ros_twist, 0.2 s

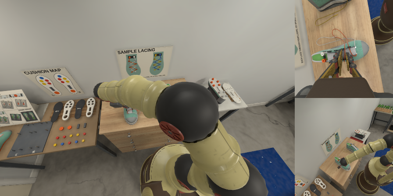R 464 262 1077, 26 -29 -92, -94 13 -30, 12. Camera 43 189 1733, 57 -10 -82, -16 -99 1

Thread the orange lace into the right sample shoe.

twist: {linear: {x: -0.003, y: 0.062, z: 0.041}, angular: {x: -1.01, y: 0.15, z: 0.00}}
gripper: {position: 0.012}
